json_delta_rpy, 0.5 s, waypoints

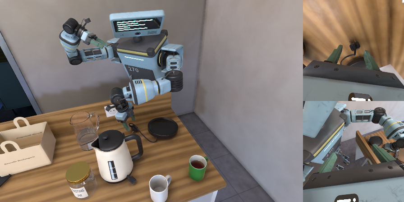R 344 -74 1329, -38 74 -56, 81 55 18, 110. L 542 236 974, -20 10 -97, -97 -16 18, 65. Camera 1095 757 1626, -69 -46 -56, -53 85 -5

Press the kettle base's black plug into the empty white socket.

{"right": {"position": {"x": 0.0, "y": 0.2, "z": 0.0}}, "left": {"position": {"x": -2.7, "y": -1.8, "z": -3.9}, "rotation": {"roll": 5.2, "pitch": -1.4, "yaw": 6.0}}}
